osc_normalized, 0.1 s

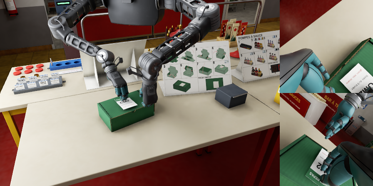R 479 109 897, 6 9 -99, 60 79 11, 8, tips 15 36 124, 23 59 125, 6 58 125, -10 40 66. L 519 235 928, -56 -45 -70, -53 -46 71, 14, tips 15 -22 125, 16 -58 125, 6 -44 75, -10 -40 66. Base. Camera 1307 537 1474, -80 -32 -51, -36 93 -3

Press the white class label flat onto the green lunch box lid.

[0.006, 0.001, 0.043, -0.015, 0.004, -0.011, 0.53, 0.000, 0.000, 0.000, 0.000, 0.000, 0.000, 0.000, 0.000, 0.000, 0.000, 0.000, 0.000, -0.033, 0.029, 0.021, 0.013, -0.115, -0.118, 0.84, 0.001, 0.050, 0.006, 0.001, 0.010, -0.001, 0.000, 0.000, 0.000, 0.000, 0.000, 0.000, 0.000, 0.000, 0.000]
